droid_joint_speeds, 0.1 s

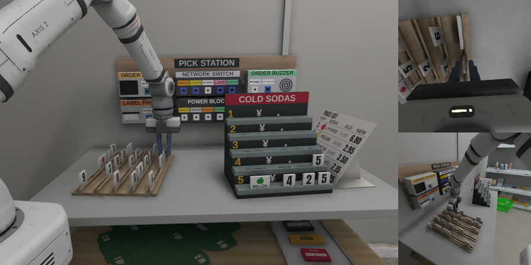R joints 15 45 92 0 43 -20, 629 -151 48, 0 1 -100, 8 -100 -1, 19. Torso joints 494. Camera -226 -404 337, 96 15 -24, 15 -99 -1

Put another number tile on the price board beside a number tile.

[0.00, 0.01, -0.02, 0.00, 0.01, 0.00, 1.00, 0.000]
